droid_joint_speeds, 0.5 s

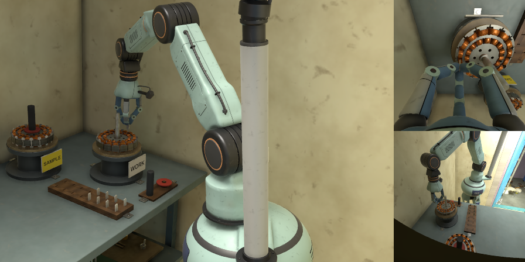R joints 54 37 80 7 59 -91, 337 -469 179, 0 0 -100, 83 56 0, 1, tips 0 -7 145, 6 5 144, -10 6 147. Torso joints 288. Base. Camera 6 1157 806, 5 -93 -37, -99 -8 7

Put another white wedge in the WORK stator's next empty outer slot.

[0.00, 0.00, 0.04, -0.03, -0.10, -0.02, 1.00, 0.000, 0.000, 0.000, 0.000, 0.000, 0.000, 0.000, 0.000, 0.000, 0.000, 0.000, 0.000, 0.000]
